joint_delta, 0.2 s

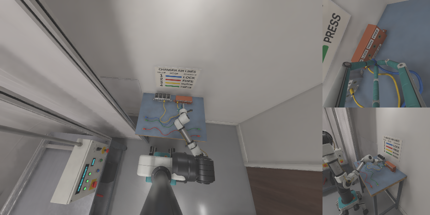R joints 4 21 -32 113 -11 -67 -137, 603 -179 68, 75 -3 -66, -66 3 -75, 9, tips 0 -14 200, 9 4 200, -8 4 200. Torso joints 505. Base. Camera 37 -1 1150, 45 4 -89, 9 -100 0

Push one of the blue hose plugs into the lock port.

R521504494457530531487491t500500500i490498497m510498497 B500500500
